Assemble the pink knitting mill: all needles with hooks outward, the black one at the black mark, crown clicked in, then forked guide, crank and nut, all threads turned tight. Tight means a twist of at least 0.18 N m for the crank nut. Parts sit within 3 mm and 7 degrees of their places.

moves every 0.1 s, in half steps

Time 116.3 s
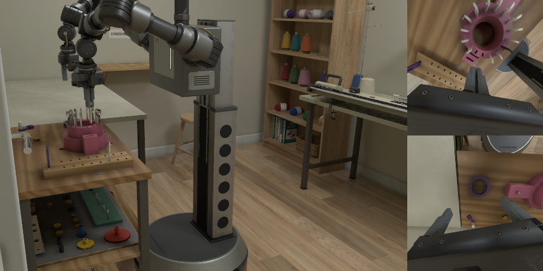C516 R349578720500600500566500425110e363490778 L395586629500600500568500574003e432496587

L501516535
L500512513503498501500
L501504502
hold
hold
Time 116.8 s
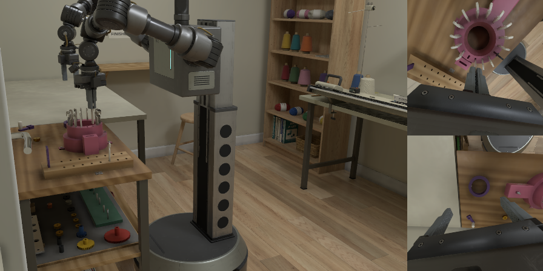C516 R349578720500600500566500425110e363490778 L395589636500600500565500576003e430498589

hold
hold
L499508498
L499518498
L500526500
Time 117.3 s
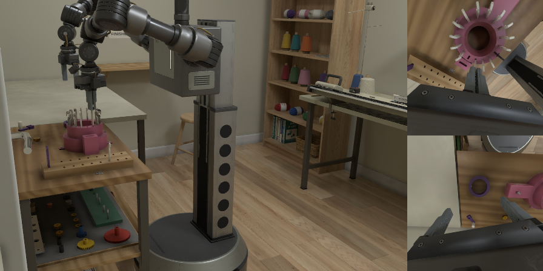C516 R349578720500600500566500425110e363490778 L395590636500600500566500575003e429499589

L500528500
L500528500
L500524500
L502516499
L500506500500500500510
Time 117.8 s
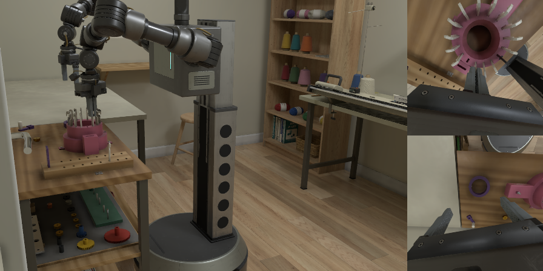C516 R349578720500600500566500425110e363490778 L395597636500600500566500575003e427504589

L500500500500500500507
hold
hold
L500496500
L500482500
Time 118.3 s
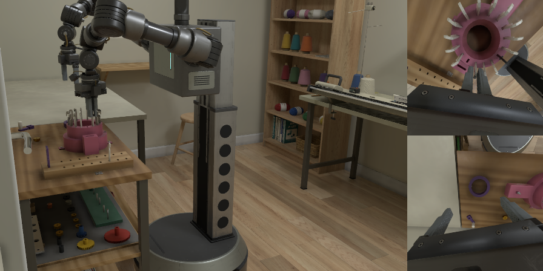C516 R349578720500600500566500425110e363490778 L395597636500600500566500576010e427504589

L503466497500502500500
L513454475500504500500
L528452449500508500510
L542474420500516500500
L551502402500520500500e567494425
